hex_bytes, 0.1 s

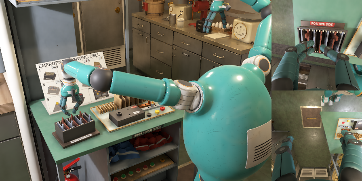R 434 386 1537, 0 100 0, -84 0 -55, 126, tips 0 -75 146, 12 74 147, -12 74 147. L -329 704 1190, -7 100 -6, 81 9 59, 15, tips 0 17 146, 12 -15 147, -12 -15 147. Base. Camera 843, -1 45 89, 100 1 0

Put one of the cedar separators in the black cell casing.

80080080080080080000080080080080080080080080080082F9297E07D980382FE5C800800800800800800800800800800800800
